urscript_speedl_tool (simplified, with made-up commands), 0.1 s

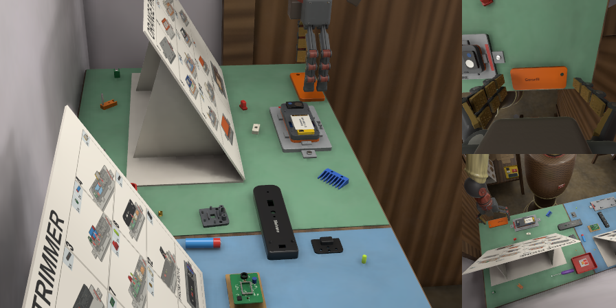R 170 588 1241, 1 100 -1, -11 1 99, 131. Base. Camera 1418, 1 53 85, 100 -2 0

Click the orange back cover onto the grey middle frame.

speedl(in_tool([0.000, 0.000, 0.000, 0.00, 0.00, 0.00]), a=5)
rq_move(1)
set_base([0.000, 0.000, 0.00])
